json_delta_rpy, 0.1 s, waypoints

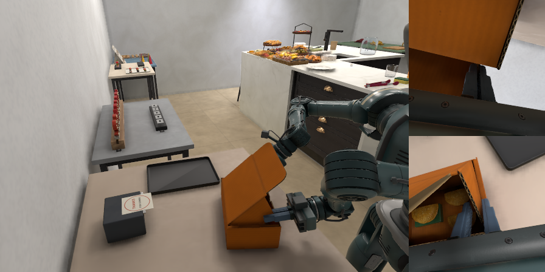R 494 -130 115, 70 8 -71, 9 -100 -3, 18. L 470 88 114, 98 13 -18, -13 99 -3, 2. Base. Camera 581 669 657, 10 -89 -44, -99 -10 -3

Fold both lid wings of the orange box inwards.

{"right": {"rotation": {"roll": 0.2, "pitch": 0.4, "yaw": 0.0}}, "left": {"position": {"x": -0.1, "y": 0.1, "z": -0.4}, "rotation": {"roll": -0.3, "pitch": 1.1, "yaw": -0.2}, "grip": 0.00}, "base": {"forward": -0.2, "left": 0.0, "turn_left": 0.0}}
